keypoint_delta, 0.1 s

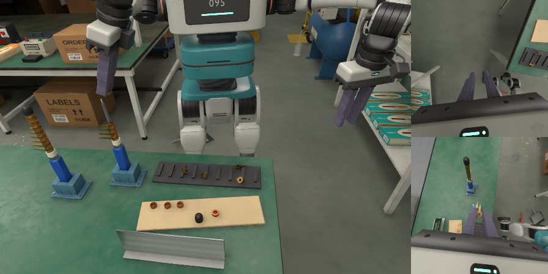R -262 278 569, -39 92 5, 13 0 99, 18. L 351 413 574, -3 99 10, -98 0 -22, 26. Base. Camera 590, -4 62 79, 100 6 0

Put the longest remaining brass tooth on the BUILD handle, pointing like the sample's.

R486500495499500503499500494 L500500500 B500500500
